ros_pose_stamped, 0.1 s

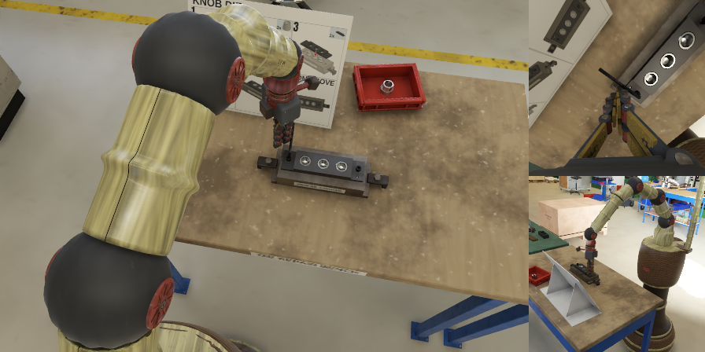R 669 -140 87, -1 0 -100, -79 -61 1, 0. Base. Camera 89 -196 968, 47 8 -88, 13 -99 -2
pose: {position: {x: 0.6692, y: -0.1400, z: 0.0870}, orientation: {x: 0.897, y: -0.442, z: -0.003, w: 0.004}}
gripper: {position: 0.0000}
base: {forward: 0.0000, left: 0.0000, turn_left: 0.000}

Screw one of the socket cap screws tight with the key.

pose: {position: {x: 0.6694, y: -0.1873, z: 0.0871}, orientation: {x: 0.893, y: -0.449, z: 0.001, w: 0.001}}
gripper: {position: 0.0004}
